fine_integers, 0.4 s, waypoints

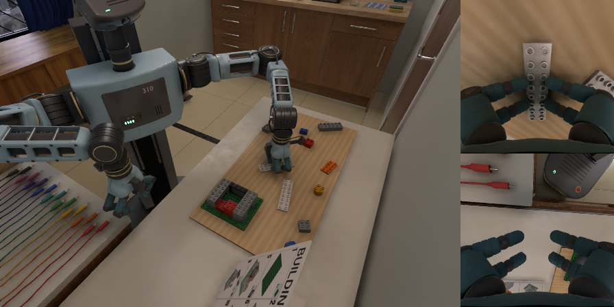R 386 -132 876, 0 0 -100, -50 86 0, 32, tips 19 -24 109, 19 24 109, -19 24 109, -19 -24 109. L 420 350 767, 0 0 -100, 94 -34 0, 20, tips 19 18 109, 19 -18 109, -19 -18 109, -19 18 109. Base. Camera 870 -124 1451, -61 38 -69, 54 84 -2
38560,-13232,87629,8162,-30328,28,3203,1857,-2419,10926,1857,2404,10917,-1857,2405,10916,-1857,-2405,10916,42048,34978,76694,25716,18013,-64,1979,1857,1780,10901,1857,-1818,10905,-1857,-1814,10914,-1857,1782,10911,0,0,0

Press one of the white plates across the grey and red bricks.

38525,-13260,87659,8163,-30335,30,3236,1858,-2435,10933,1857,2431,10928,-1857,2432,10928,-1857,-2432,10928,43383,29735,82465,27045,15912,6,494,1857,1072,10355,1857,-636,10136,-1857,-628,10137,-1857,683,10136,-2,-1,-1
